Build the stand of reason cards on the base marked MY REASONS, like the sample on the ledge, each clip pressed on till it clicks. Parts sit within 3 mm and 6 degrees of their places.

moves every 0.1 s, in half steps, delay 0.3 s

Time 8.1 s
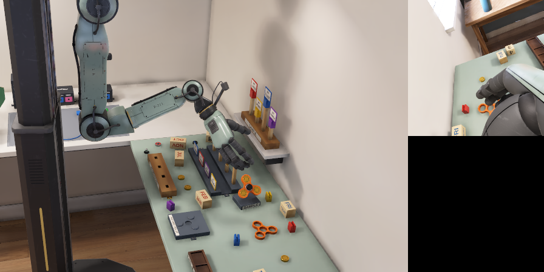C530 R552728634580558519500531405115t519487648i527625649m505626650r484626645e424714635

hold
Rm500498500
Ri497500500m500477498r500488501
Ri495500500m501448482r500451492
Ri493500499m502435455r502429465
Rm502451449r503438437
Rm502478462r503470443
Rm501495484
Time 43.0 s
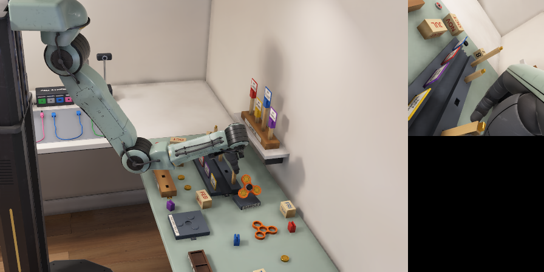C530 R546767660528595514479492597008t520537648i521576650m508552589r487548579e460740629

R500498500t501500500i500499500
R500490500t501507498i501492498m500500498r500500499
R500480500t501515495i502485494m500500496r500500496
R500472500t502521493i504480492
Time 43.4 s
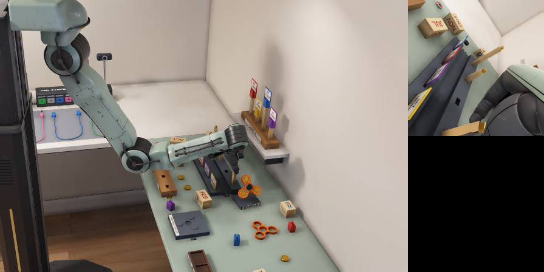C530 R546767660528595514479492597004t519539649i521572650m508553589r487548579e460740629

R500470500m500500496r500500496
R500480500t502520493m500500496r500500497
Rm500500496r500500497
Rm500500496r500501497
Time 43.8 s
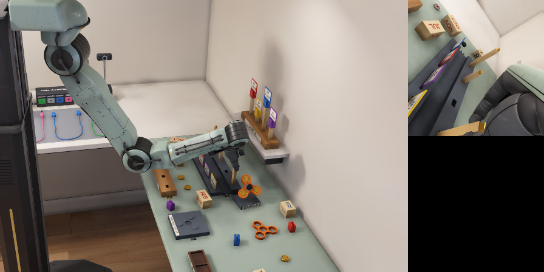C530 R546763660529595514479492597002t520540648i522570650m508553586r487548576e461739629

Ri502481493m500500496r500501497
R500494500
R500472500m500500497r500501497
R496450502t503519494m500501497
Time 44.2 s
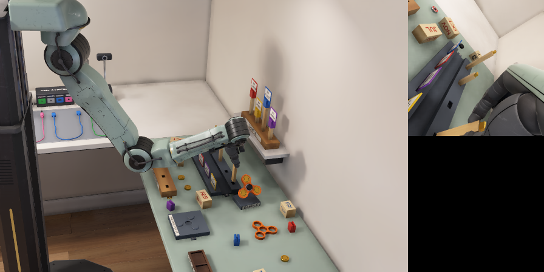C530 R546761660528595514479492597001t519541648i523570650m508553582r487548573e462739629

R475440512500502500500
R450444524m500501498r500502498
R426466535500502500500
R415490542502502501500
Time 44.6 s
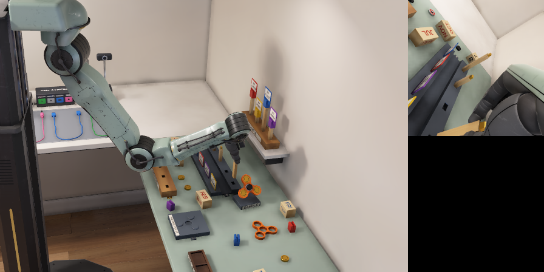C530 R546755660529595514479492597001t519541648i522570650m508553578r487550569e464738629

R409504543502502501500
R409508543502504501500
R406510543502504501500
R406510543502504501500
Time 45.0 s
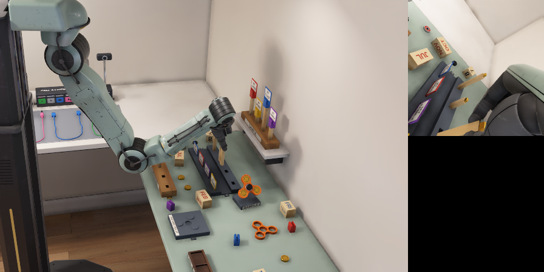C530 R532747667529595513481492598002t519541648i522570650m508554576r487552567e456743632

R406510543
R408510544503502502500
R409508543503502502500
R409508543502504501500t504520493
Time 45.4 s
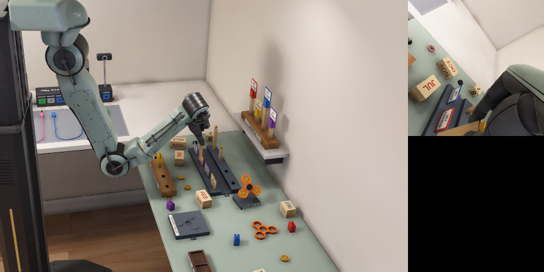C530 R509749678530595513484492598002t519541648i522570650m508554576r487552567e434752636

R408510544
R409512543502502501500
R417516538
R431522531
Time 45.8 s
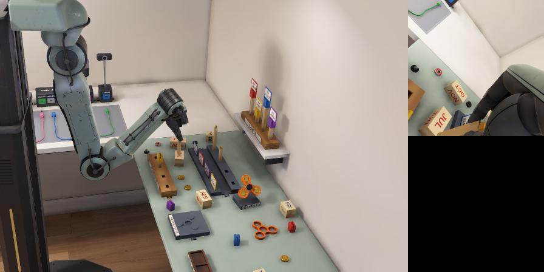C530 R491750687530594513487491599002t519541648i522570650m508554576r487552567e420754636

R459534518502500501500
R487540506
R500528500502500501500
hold
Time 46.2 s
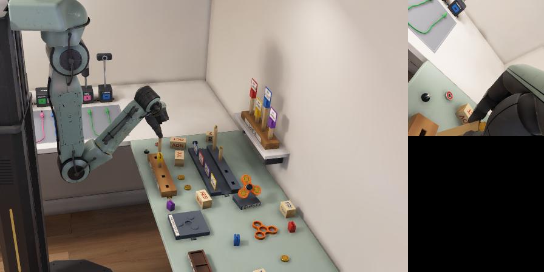C530 R473754695530595512488491599002t520541648i522570650m508554576r487552567e403755632

hold
hold
R501502498
R501506498498496499500
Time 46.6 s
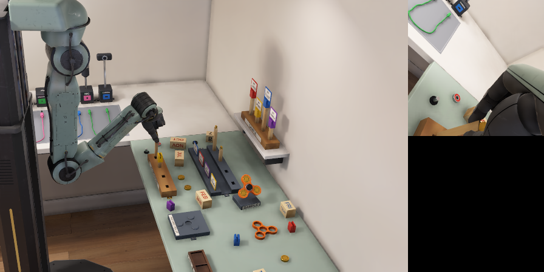C530 R471759696530595513488490599002t520541648i522570650m508554576r487552567e398755629

R499510497498494499500
R499510497
R498510499
R500510500
R500510500
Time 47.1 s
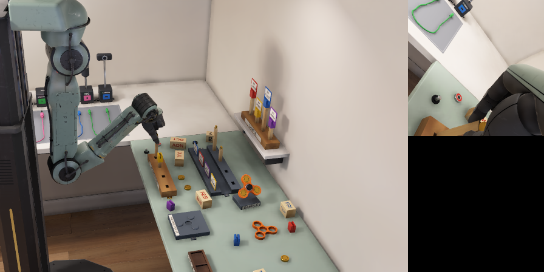C530 R471761695530595513485491598002t520541648i522570650m508554576r487552567e397755629

R500510500
R500510500
R500510500
R500510500
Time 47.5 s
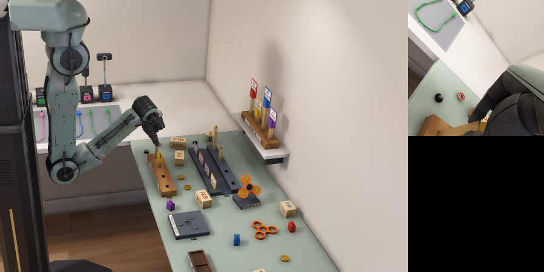C530 R471763695530595513485491598002t520541648i522570650m508554576r487552567e396755629

R500510500
R500510500t503513496i501487495
Rt501503499i500497499
R500500500t500499500i500501500
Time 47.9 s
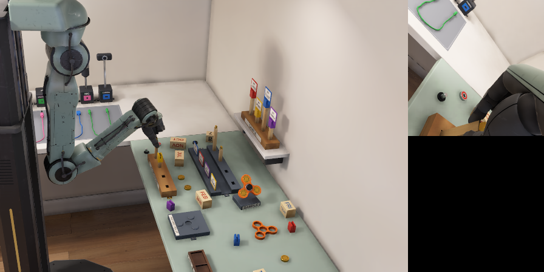C530 R471765695530594513485491598002t520541648i522570650m508554576r487552567e395755628

hold
Rt500499500i500501500
hold
Rt501497500i500503500
